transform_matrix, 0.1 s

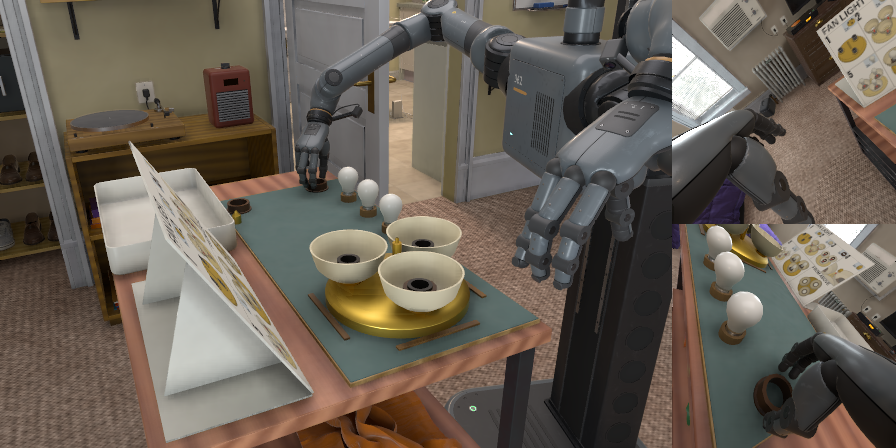R 515 -333 37, 3 5 -100, 51 86 6, 57, tips 17 10 123, 27 83 125, 6 83 125, -13 40 67. L 352 571 277, 0 0 -100, -94 -35 0, 96, tips 17 13 122, 29 -106 123, 6 -107 125, -18 -107 121. Camera 630 1012 518, -11 -90 -41, -99 13 -3
right matrix: -0.858 0.512 0.034 0.515 0.513 0.857 0.049 -0.333 -0.004 0.059 -0.998 0.037; gripper: 0.057; thumb: 0.017 0.010 0.123; index: 0.027 0.083 0.125; middle: 0.006 0.083 0.125; ring: -0.013 0.040 0.067
left matrix: 0.353 -0.936 -0.004 0.352 -0.936 -0.353 -0.004 0.571 0.002 0.005 -1.000 0.277; gripper: 0.096; thumb: 0.017 0.013 0.122; index: 0.029 -0.106 0.123; middle: 0.006 -0.107 0.125; ring: -0.018 -0.107 0.121

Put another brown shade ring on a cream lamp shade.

right matrix: -0.858 0.512 0.034 0.515 0.513 0.857 0.048 -0.333 -0.004 0.059 -0.998 0.031; thumb: 0.017 0.010 0.124; ring: -0.013 0.040 0.066
